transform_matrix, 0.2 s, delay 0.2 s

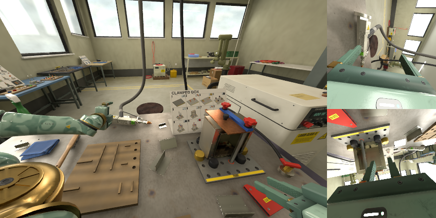R 492 -56 200, 48 67 -56, -81 59 1, 34. L 411 640 193, 68 67 -30, 33 9 94, 110. Base. Head 40 29. Camera 194 58 520, 67 56 -49, 64 -77 0
right matrix: -0.334 -0.811 0.481 0.492 -0.454 0.586 0.672 -0.056 -0.826 0.006 -0.563 0.200; gripper: 0.034
left matrix: -0.654 0.332 0.679 0.411 0.738 0.086 0.669 0.640 0.164 0.939 -0.302 0.193; gripper: 0.110
base: 0.000 0.000 0.000
head: 0.692 0.507

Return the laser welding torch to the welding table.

right matrix: -0.334 -0.811 0.481 0.492 -0.454 0.586 0.672 -0.055 -0.826 0.006 -0.563 0.200
left matrix: -0.654 0.331 0.680 0.413 0.738 0.084 0.669 0.643 0.165 0.940 -0.300 0.190
head: 0.689 0.507
